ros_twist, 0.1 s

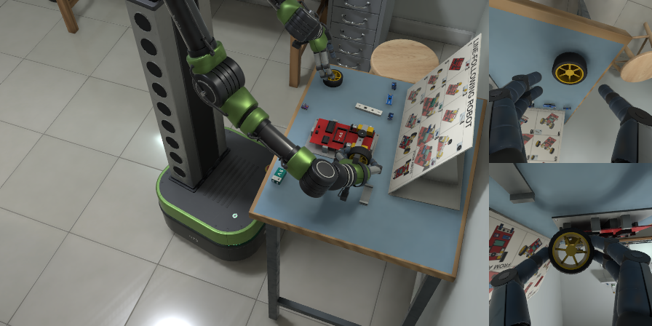R 583 -84 868, -18 82 -54, -98 -21 0, 56, tips 0 -36 144, 12 36 146, -12 36 147. L 336 212 867, 38 14 -91, -35 94 0, 83, tips 0 51 146, 12 -49 147, -12 -49 147. Base. Camera 863 -981 2059, -36 48 -80, 83 55 -5

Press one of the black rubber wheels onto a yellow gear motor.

right_twist: {linear: {x: -0.006, y: 0.000, z: -0.011}, angular: {x: 0.00, y: 0.00, z: 0.00}}
right_gripper: {position: 0.041}
right_thumb: {thumb_x: 0.000, thumb_y: 0.000, thumb_z: 0.000}
right_index: {index_x: 0.000, index_y: 0.000, index_z: 0.000}
right_middle: {middle_x: 0.000, middle_y: 0.000, middle_z: 0.000}
left_twist: {linear: {x: 0.000, y: 0.000, z: 0.000}, angular: {x: 0.00, y: 0.00, z: 0.00}}
left_gripper: {position: 0.083}
left_thumb: {thumb_x: 0.000, thumb_y: 0.000, thumb_z: 0.000}
left_index: {index_x: 0.000, index_y: 0.000, index_z: 0.000}
left_middle: {middle_x: 0.000, middle_y: 0.000, middle_z: 0.000}
cmd_vel: {linear: {x: 0.000, y: 0.000}, angular: {z: 0.00}}
